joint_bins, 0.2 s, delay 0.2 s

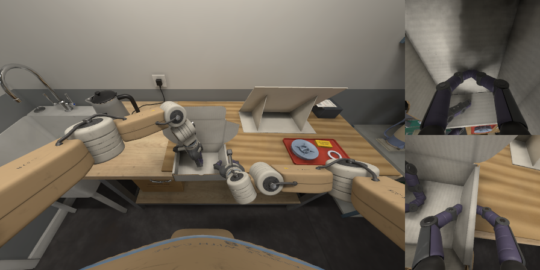R joints 51 24 -93 112 -22 -87 -162, 416 -109 51, 75 1 -67, 10 -99 9, 17, tips 0 -27 145, 0 7 145. L joints 71 -1 -83 59 -71 -15 -36, 430 6 32, 6 -25 -97, 100 3 5, 0, tips 0 3 145, 0 -7 145. Torso joints 627. Base. Head 0 48. Camera 95 -1 595, 67 0 -75, 0 -100 0

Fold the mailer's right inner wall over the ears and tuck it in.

127 128 130 129 128 128 127 0 128 129 128 128 127 128 128 128 128 128 128 128 128 0 128 128 128 128 128 128 128 128 128 128 128 128
